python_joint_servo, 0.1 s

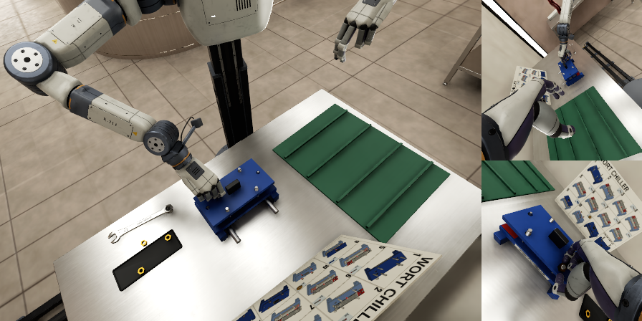R joints 77 59 -110 109 48 -31 37, 508 -216 83, -1 -1 -100, 82 57 -1, 13, tips 17 27 107, 17 66 108, 6 44 74, -10 40 66, -22 40 58. L joints 107 83 -95 129 114 -64 -25, 388 243 347, 0 0 -100, -37 93 0, 70, tips 15 -5 125, 24 -89 125, 6 -89 125, -10 -40 66, -22 -40 59. Torso joints 839. Base. Camera 898 -171 745, -57 9 -82, 29 95 -10
right.servo_j([1.336, 1.032, -1.913, 1.895, 0.838, -0.539, 0.654])
right.gripper.move(0.013)
right.move_thumb(0.017, 0.027, 0.107)
right.move_index(0.017, 0.066, 0.108)
right.move_middle(0.006, 0.044, 0.074)
right.move_ring(-0.010, 0.040, 0.066)
right.move_little(-0.022, 0.040, 0.058)
left.servo_j([1.860, 1.448, -1.653, 2.244, 1.983, -1.111, -0.431])
left.gripper.move(0.070)
left.move_thumb(0.015, -0.005, 0.125)
left.move_index(0.024, -0.089, 0.125)
left.move_middle(0.006, -0.089, 0.125)
left.move_ring(-0.010, -0.040, 0.066)
left.move_little(-0.022, -0.040, 0.059)
torso.move(0.839)
base.move(0.000, 0.000, 0.000)

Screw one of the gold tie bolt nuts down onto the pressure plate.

right.servo_j([1.452, 1.012, -2.052, 1.840, 1.120, -0.398, 0.298])
right.move_thumb(0.017, 0.026, 0.107)
right.move_index(0.017, 0.067, 0.108)
left.servo_j([1.859, 1.449, -1.654, 2.246, 1.981, -1.110, -0.430])
left.move_index(0.024, -0.090, 0.125)
left.move_middle(0.006, -0.090, 0.125)
